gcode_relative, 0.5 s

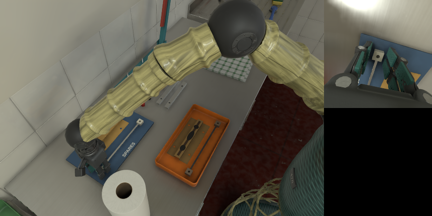R 826 66 29, -1 0 -100, 94 -33 -1, 36. Base. Camera 520 365 832, 15 -60 -78, -97 -23 -1

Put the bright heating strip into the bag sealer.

G91 G1 X0.2 Y-0.4 Z-1.1 A0.1 B-0.2 C0.3 S14.9
